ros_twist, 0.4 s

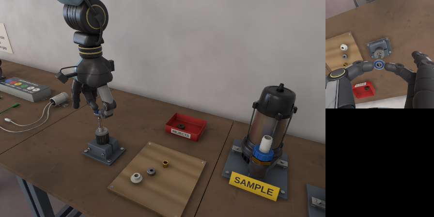R 492 -103 925, 0 0 -100, 28 96 0, 25, tips 0 -27 158, 30 95 176, 0 21 160, -30 95 177. Camera 83 -557 1274, 76 42 -50, 50 -87 3

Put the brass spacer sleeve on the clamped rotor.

twist: {linear: {x: 0.001, y: -0.002, z: 0.029}, angular: {x: 0.00, y: 0.00, z: 0.00}}
gripper: {position: 0.033}
thumb: {thumb_x: 0.000, thumb_y: -0.006, thumb_z: 0.000}
index: {index_x: 0.000, index_y: 0.025, index_z: -0.013}
middle: {middle_x: 0.000, middle_y: 0.011, middle_z: -0.001}
ring: {ring_x: 0.000, ring_y: 0.024, ring_z: -0.012}
